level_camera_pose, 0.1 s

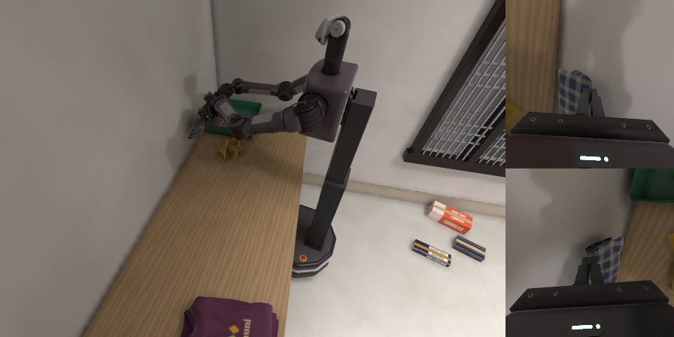R -299 898 1413, -77 64 -7, 64 76 -5, 4. L -310 896 1266, -76 64 5, -64 -77 5, 3. Base. Camera 1145, 2 70 71, 100 -2 0
R425725603423564493564576495004 L422724566424564505436423505003 B500500500

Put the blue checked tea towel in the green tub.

R425724603423564493564577495002 L423724566423564505436423505000 B514447479
